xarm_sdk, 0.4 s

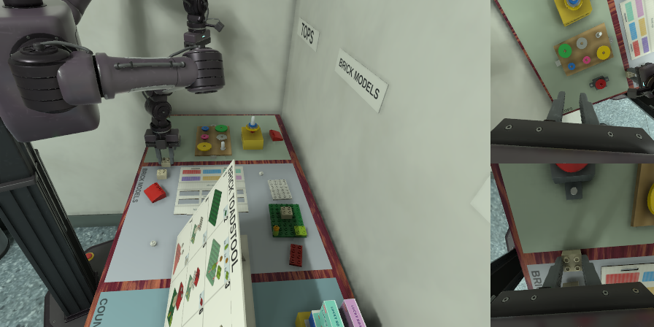R 308 29 20, 0 -1 -100, 92 -38 0, 30. L 515 201 290, 0 0 -100, -78 -63 0, 25. Base. Camera 146 -841 642, 40 70 -59, 88 -47 4
right.set_servo_cartesian([308.3, 29.1, 20.1, 179.9, 0.3, 67.6])
right.set_gripper_position(235)
left.set_servo_cartesian([515.2, 200.6, 290.2, 179.9, -0.1, -51.0])
left.set_gripper_position(191)
base.move(0.0, 0.0, 0.0)

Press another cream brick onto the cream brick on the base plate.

right.set_servo_cartesian([334.5, -11.3, 77.3, 179.9, 0.2, 67.1])
right.set_gripper_position(0)
left.set_servo_cartesian([514.8, 202.8, 290.9, 179.9, -0.1, -51.0])
base.move(0.0, 0.1, 0.0)
